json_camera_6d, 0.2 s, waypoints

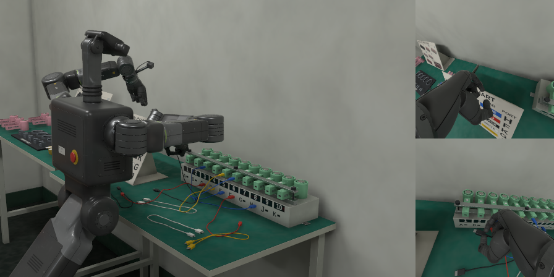R -131 72 2222, -13 78 62, 96 -7 28, 2, tips 18 34 106, 18 58 108, 7 45 63, -11 43 56, -22 42 51. L -280 -143 2398, 26 96 12, -4 13 -99, 11, tips 18 -28 107, 17 -65 108, 7 -44 74, -10 -40 66, -21 -39 60. Base. Camera 776, 1 -97 -25
{"right": {"position": [-0.131, 0.072, 2.222], "rotation": [-0.262, -0.627, 0.734, 0.956, -0.067, 0.284], "gripper": 0.002, "thumb": [0.018, 0.034, 0.106], "index": [0.018, 0.058, 0.108], "middle": [0.007, 0.045, 0.063], "ring": [-0.011, 0.043, 0.056], "little": [-0.022, 0.042, 0.051]}, "left": {"position": [-0.280, -0.143, 2.398], "rotation": [0.964, -0.256, -0.075, -0.041, 0.133, -0.990], "gripper": 0.011, "thumb": [0.018, -0.028, 0.107], "index": [0.017, -0.065, 0.108], "middle": [0.007, -0.044, 0.074], "ring": [-0.010, -0.040, 0.066], "little": [-0.021, -0.039, 0.060]}, "base": [0.000, 0.000, 0.000]}

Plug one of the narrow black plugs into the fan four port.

{"right": {"position": [-0.106, 0.061, 2.203], "rotation": [-0.013, -0.639, 0.769, 1.000, 0.002, 0.018], "gripper": 0.000, "thumb": [0.019, 0.041, 0.103], "index": [0.020, 0.051, 0.104], "middle": [0.007, 0.044, 0.064], "ring": [-0.010, 0.043, 0.057], "little": [-0.022, 0.041, 0.052]}, "left": {"position": [-0.280, -0.142, 2.398], "rotation": [0.964, -0.256, -0.074, -0.041, 0.133, -0.990], "gripper": 0.012, "thumb": [0.018, -0.028, 0.107], "index": [0.017, -0.065, 0.108], "middle": [0.007, -0.044, 0.075], "ring": [-0.010, -0.040, 0.065], "little": [-0.022, -0.039, 0.060]}, "base": [0.000, 0.000, 0.000]}
